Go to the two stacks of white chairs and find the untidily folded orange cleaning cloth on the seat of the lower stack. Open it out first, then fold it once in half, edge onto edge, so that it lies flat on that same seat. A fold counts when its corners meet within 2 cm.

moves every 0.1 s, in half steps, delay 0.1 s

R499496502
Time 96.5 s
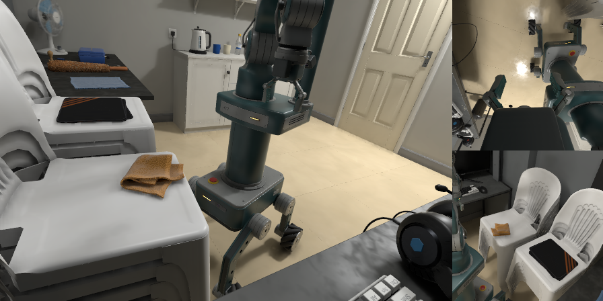C526 R535536390500600500425500566070

B500503496
B501511484
B501522469
B502532455
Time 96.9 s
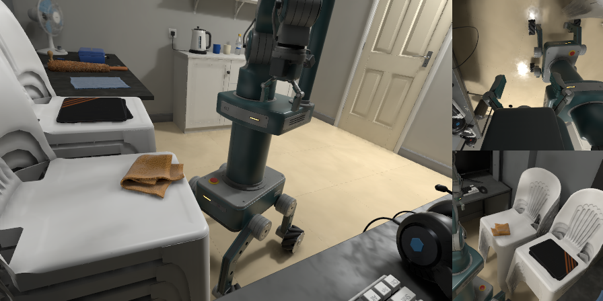C526 R533536388500600500427501568070

R506500497 B503540444
B504544436
B505546431
B505546430
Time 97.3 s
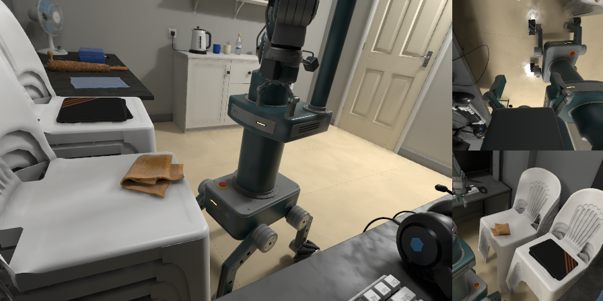C526 R527536375500600500443500582070

B505544434
B504539441
B503532451
B502523464
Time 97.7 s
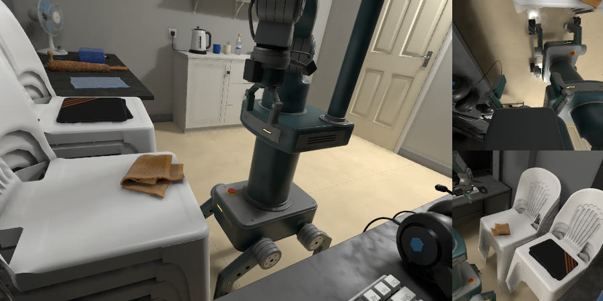C526 R519537365500600500457500590070

B501513480
hold
hold
hold
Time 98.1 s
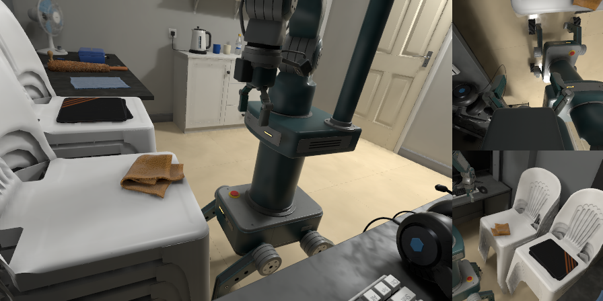C526 R515536364500600500462500592070

hold
hold
hold
hold
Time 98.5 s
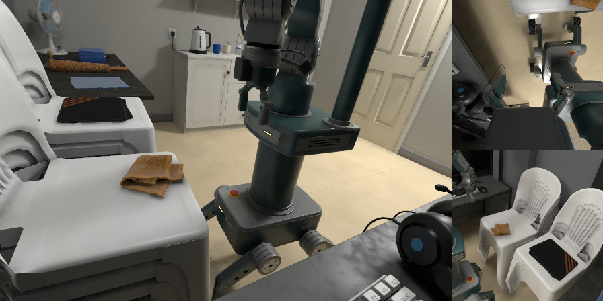C526 R515536364500600500462500592070

hold
hold
hold
R493502510500494500500
R482510516500486500500
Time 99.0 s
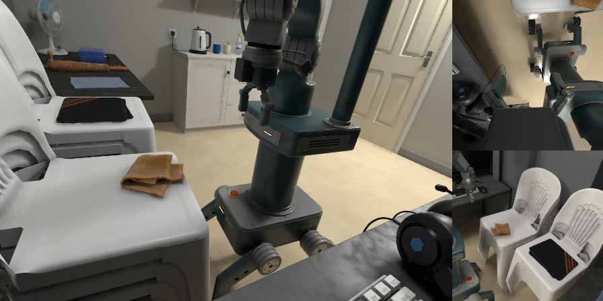C526 R516536363500600500462500592070

R470518522500478500500
R461522529500470500500
R457524533500466500500
R454526534500466500500
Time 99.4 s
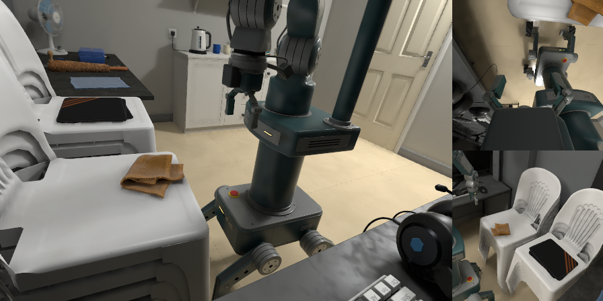C526 R508541369500600500444500583070

R454528534500466500500
R455526533499464502500
R455526533499464502500
R454526534500466500500
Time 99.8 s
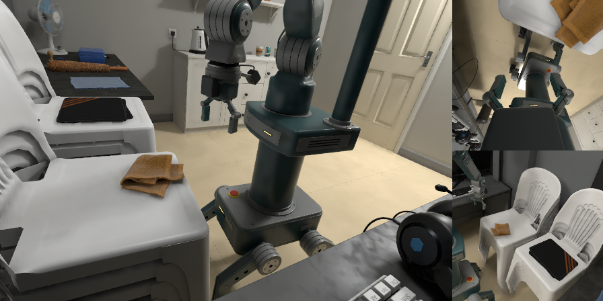C526 R499547375500600500426500568070

R454526534500466500500
R456526535499466502500
R457526533499464502500
R455526533500464500500
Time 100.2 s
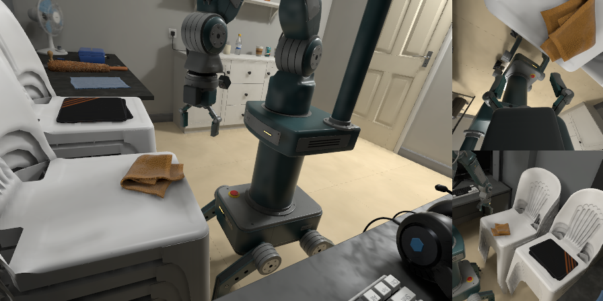C526 R488554382500600500411500546070

R455526533500466500500
R457528533500466500500
R460524533499468502500
R462520527499472502500
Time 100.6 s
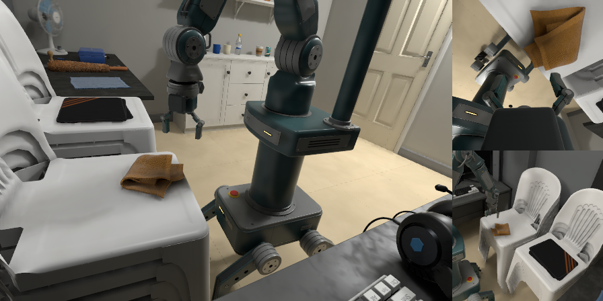C526 R478561389501600500402501521070

R472514521502478501500
R482510516502486501500
R493504508499492502500
R498498504
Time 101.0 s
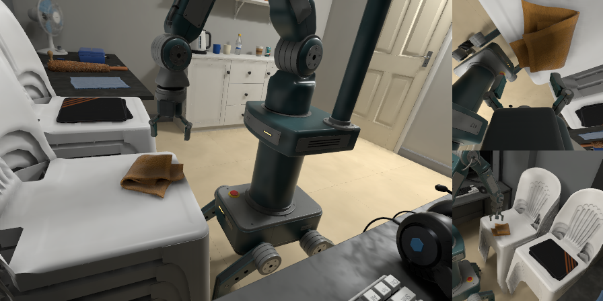C526 R471565393500600500400500504070

R501496503
hold
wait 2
R502496501
R502494501
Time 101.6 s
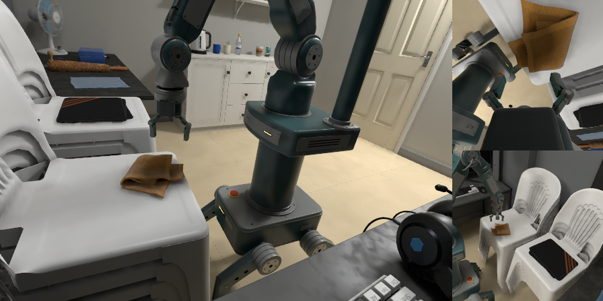C526 R471565393500600500400500503070

hold
hold
hold
R500512504500500496494
R498532504500500491479
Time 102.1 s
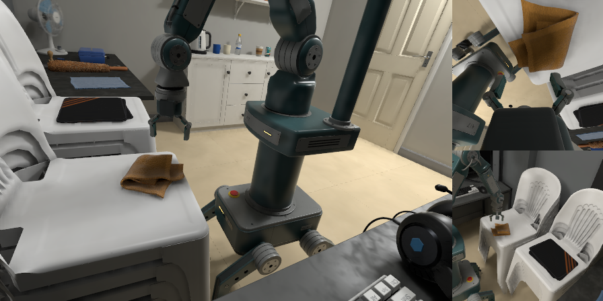C526 R471564393500600500400500503070

R495554502499500486500
R494568503498500483479
R495572504499500486500
R498564504499500493500
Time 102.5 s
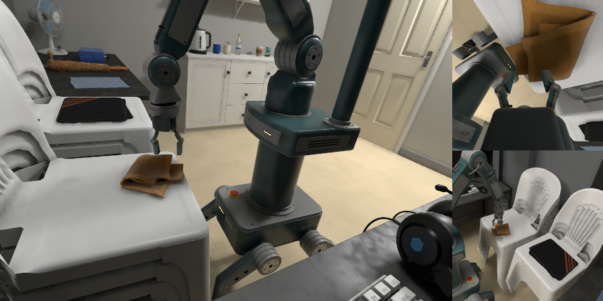C526 R470576393510599500401510503044

R499548502499500497500
R502532501
R502516501
hold
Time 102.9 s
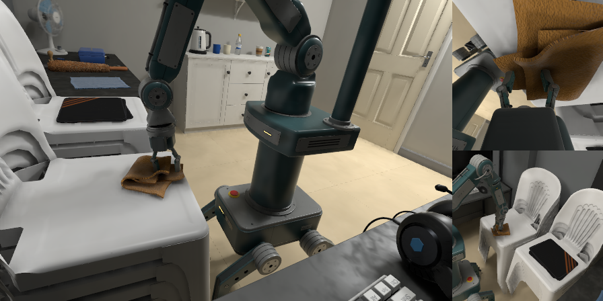C526 R469588393514599499401514503044

R504504502
hold
hold
hold
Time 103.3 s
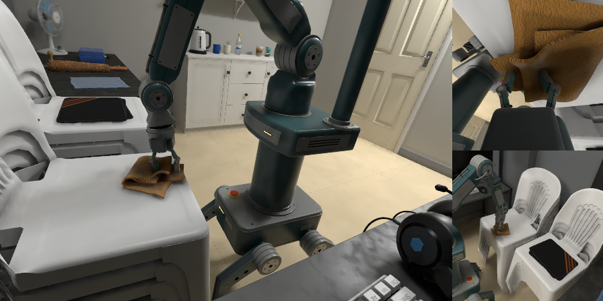C526 R469588393513599499401513503044

R505500496501494498500
R507500488501486498500
R508500477501478498500
R508500468499474497500
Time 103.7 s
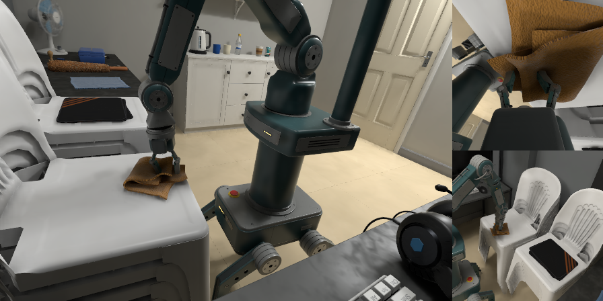C526 R470588391513599501401513496043

R508498464498470499500
R508498464500468500500
R508498461500466500500
R508498461500468500500
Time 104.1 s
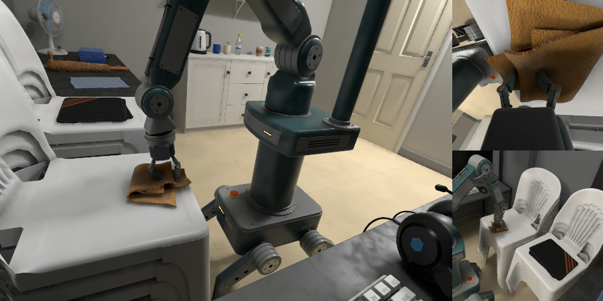C526 R471588384513599503404514477042

R507498465500470500500
R505498471498474499500
R503498477498480499500
R502498483500486500485
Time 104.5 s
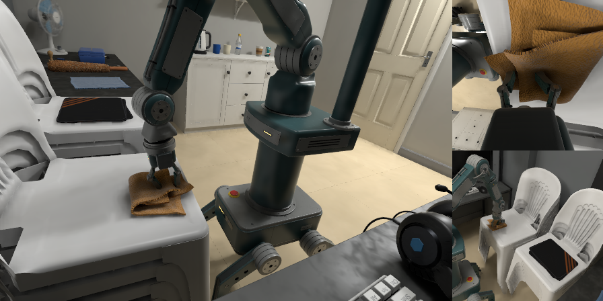C526 R472588376512599506411514456042

R497494489500492500500
R490492493500498500469
R485494494
R485498494500500500490
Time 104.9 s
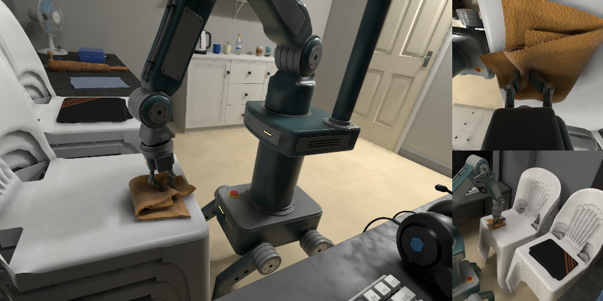C526 R471588373512599507414514450018

R487502495500500500491
R490504497500500500492
R496504500500500500494
R497504501500500500495
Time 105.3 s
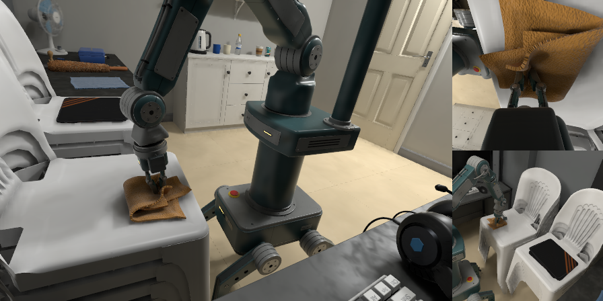C526 R468588372512599507414514450009

hold
hold
hold
R499494502
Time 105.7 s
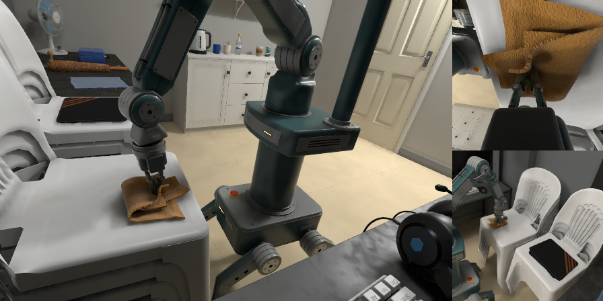C526 R468587371512599507414514450005

R497484501500500500490
R496472500
R494460499
R495462497
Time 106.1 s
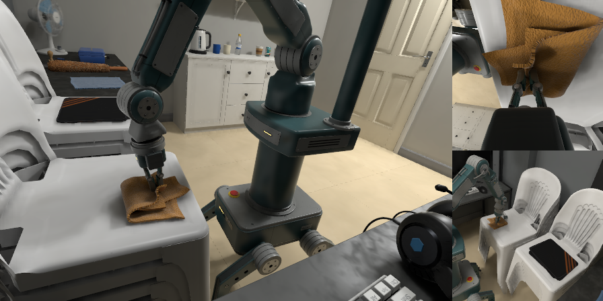C526 R467583371512599507414514450004

R496474498
R499484502
R501492503
hold
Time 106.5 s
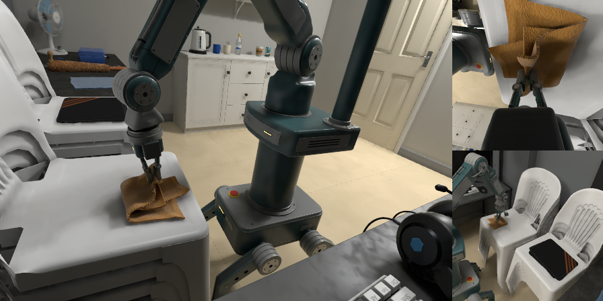C526 R466579370512599507414514450004

hold
R488482496
R475468487
R456458476
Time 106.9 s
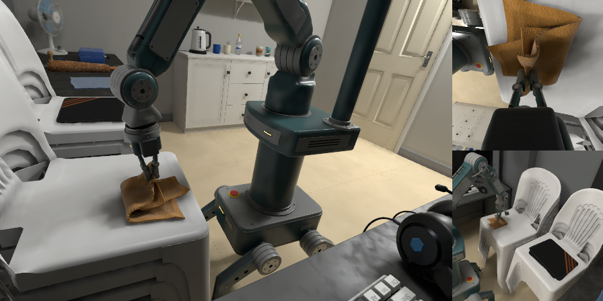C526 R465576369512599507414514450004

R438456467501500498500
R426472460502500496500
R419494456503500495500
R424524459
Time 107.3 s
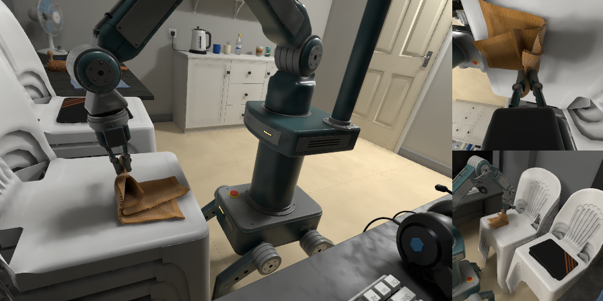C526 R450570361514599508415516450004

R433548464501500498500
R442558469
R451558473498500499500
R465548481
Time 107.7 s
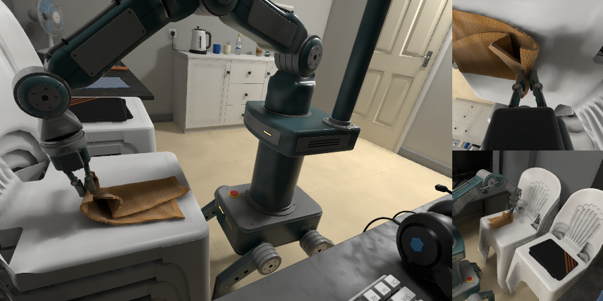C526 R436580353516598510415519451004

R479532489500500500500
R491514495
hold
hold
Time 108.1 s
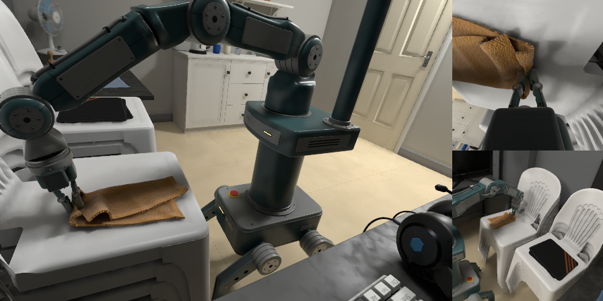C526 R432587350517598510415519451004

hold
R494494499500500500517
R487488495500500500531
R485484494
R488476493499500502526
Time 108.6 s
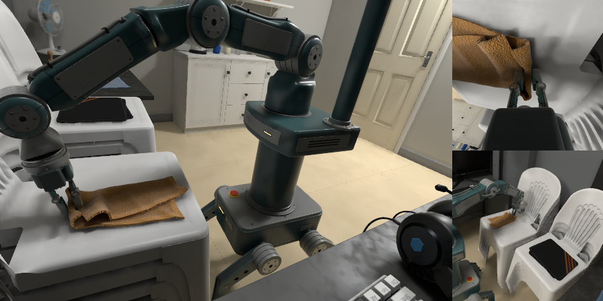C526 R430586349517598510415519451019

R498450499495504509500
R510424503490510518500
R519438506492520514500
R526470507499530506500
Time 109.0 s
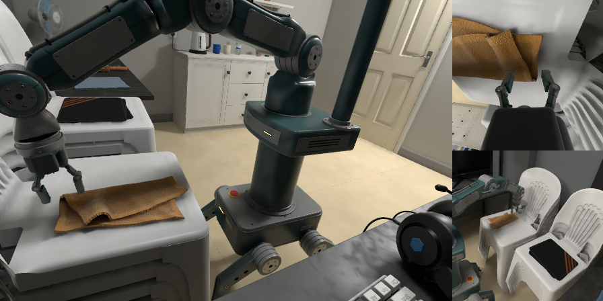C526 R430574349509600504411510455045

R526488507501536503500
R524488506501536503500
R526488507501534503503
R527488505501534503500
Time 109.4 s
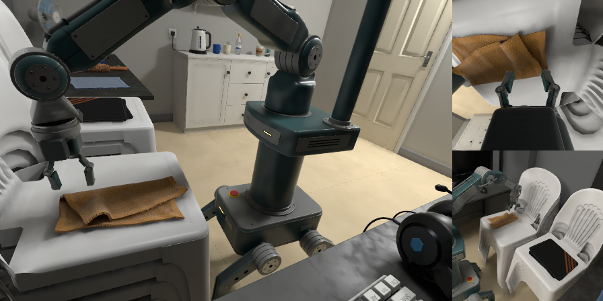C526 R435572350507600503403508477045

R527488505500536500500
R526490507500536500500
R526490507501536503500
R527488505501534503500
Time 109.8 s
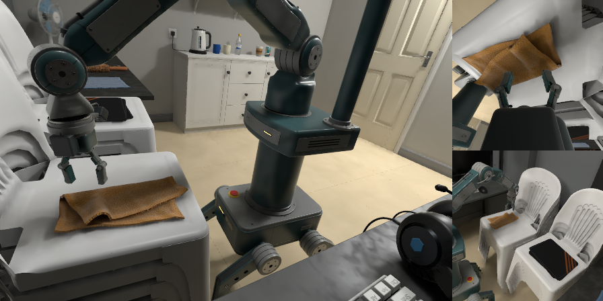C526 R441570351507600501400507507048

R525488504501534503500
R526488507501536503503
R526490507502536501500
R524488506500534500500
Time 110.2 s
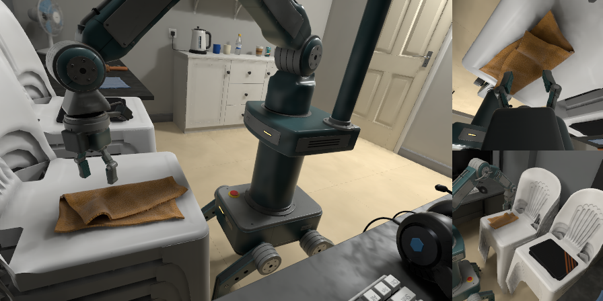C526 R446569352505600500405504531049

R526490507499534502500
R527488505501534503500
R527488505502534501500
R526488507501536503500
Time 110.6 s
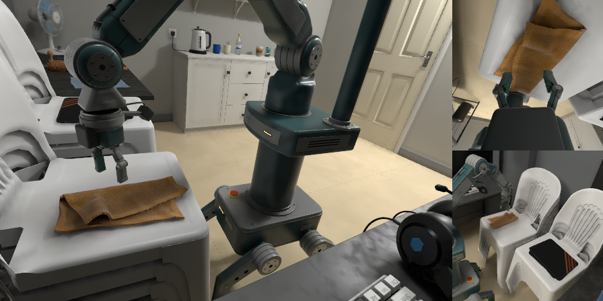C526 R451567353504600500417503555051

R526490507501536503503
R525488504501534503500
R524488506501534503500
R526488507499536502500
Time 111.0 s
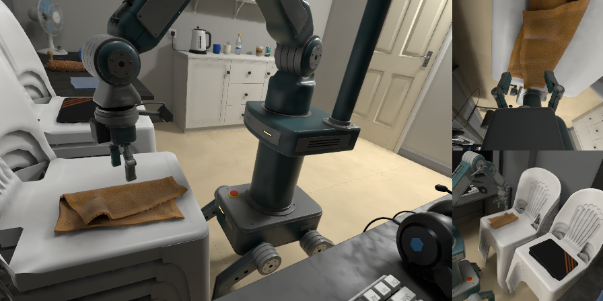C526 R457565354502600500435501576054

R526490507500534500500
R522490505502530501500
R516492504502522501500
R512494504500514500500
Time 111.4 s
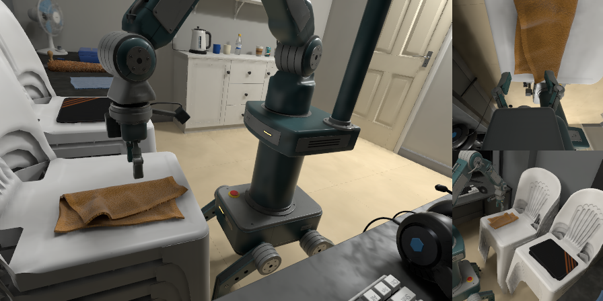C526 R463564355500600500458500591054

R507494504499508502500
R504496502
hold
hold
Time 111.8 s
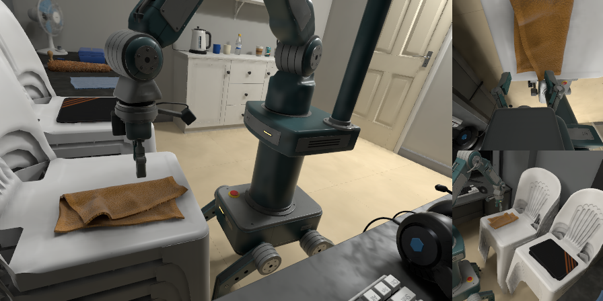C526 R464563355500600500463500593054

R496514498496498498496
R491534495495494497486
R487556491491490495500
R484572487488488496492
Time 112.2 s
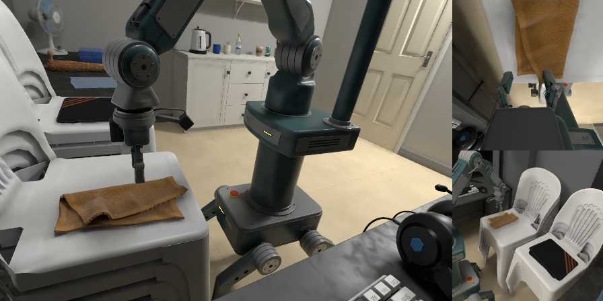C526 R462569354501600497460503591041

R487576491490490497500
R489570494492492498500
R495554497
R499536502498500499490
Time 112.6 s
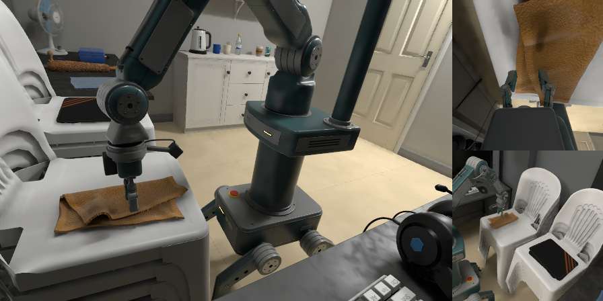C526 R459584351504600491454510588036

R499514506
R498502512500500500484
R497504514
R497502514498500499490
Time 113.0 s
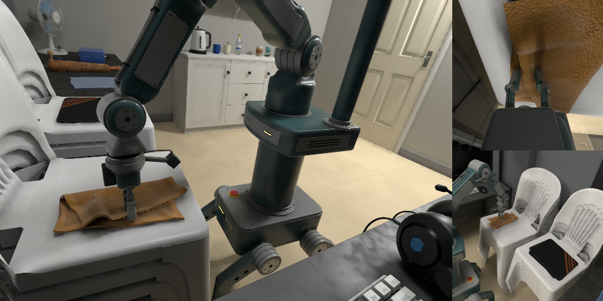C526 R459588352505600491454510588019

R497504514498500499493
R498506512500500500495
R499506511
hold
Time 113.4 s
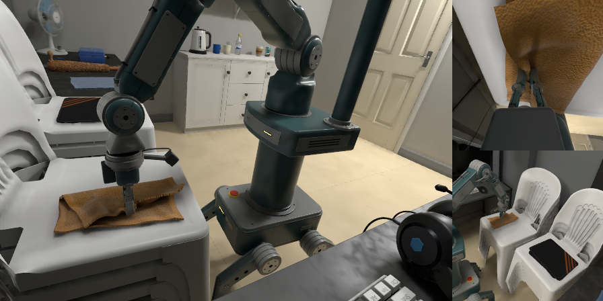C526 R457589354505599491453510588006

hold
hold
R502494505500500500490
R501480507
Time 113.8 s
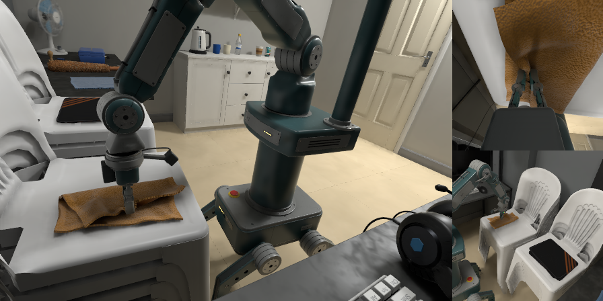C526 R457588354504599491453510588005

R500464509
R497454510
R498458508
R499470506
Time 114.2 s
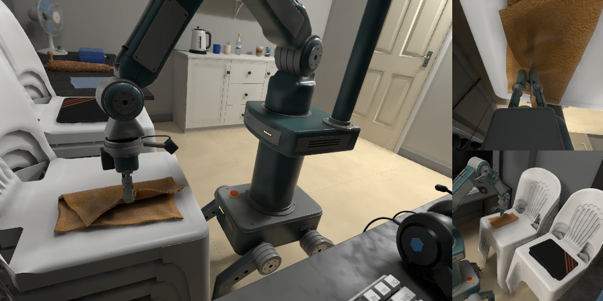C526 R457580356504599491453510588005

R500484504
hold
R501496503
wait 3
R498484508493500496500
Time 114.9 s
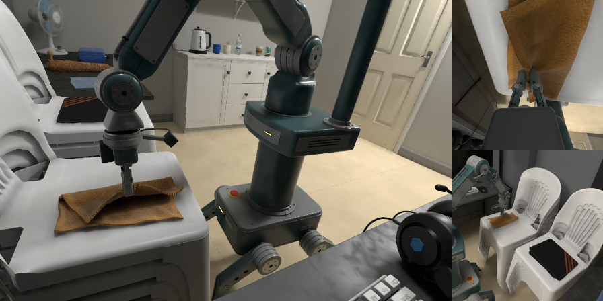C526 R457579356504599491453510588005

R493470517486500492500
R487454527479500489500
R483442536474500486500
R476442548472500485500
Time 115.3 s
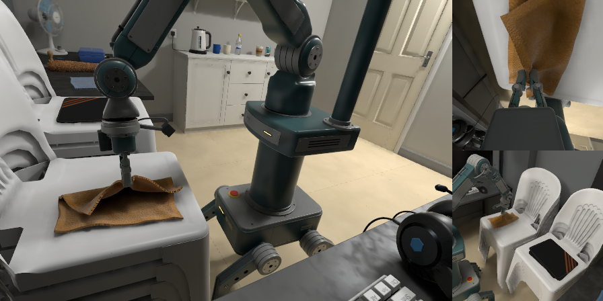C526 R455573360510598482454521586005

R469452561472500485500
R464468574474500486500
R462484579478500490500
R463514578
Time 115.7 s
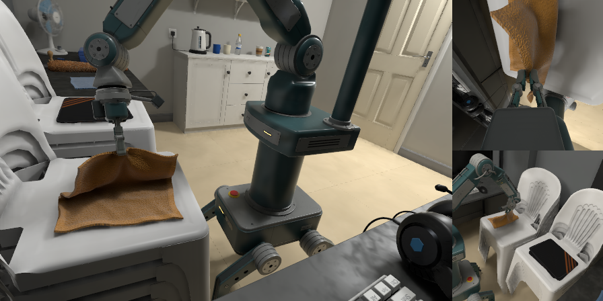C526 R448563372520590462458543580005

R465542572496500498500
R469558565502500501500
R472562560505500503500
R478564549507500504500
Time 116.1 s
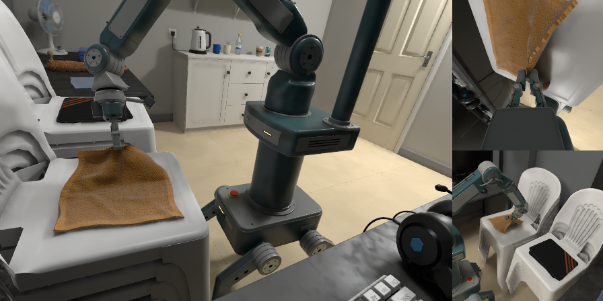C526 R440571388522588457459548577005

R481562540507500504500
R487548529505500503500
R492532519505500503500
R497514510
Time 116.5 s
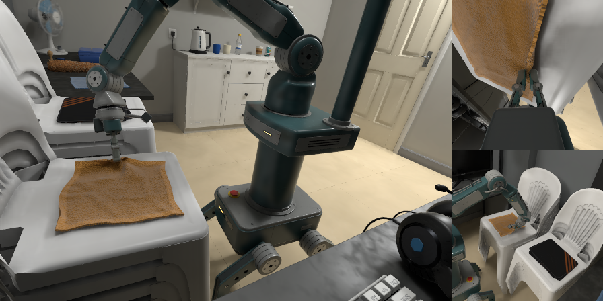C526 R435585397521590461458544579005

hold
hold
R502496501
R502496501499500502517
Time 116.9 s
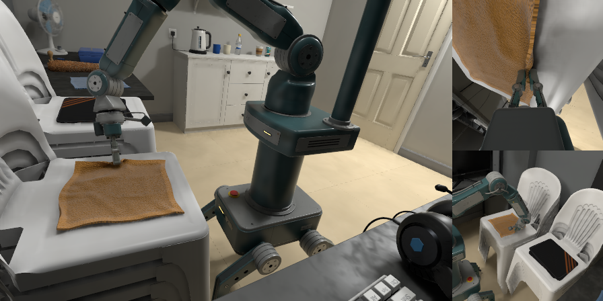C526 R434587398520591463458542580005

R499494506
R495490513500500500527
R493486517
R493482517500500500509
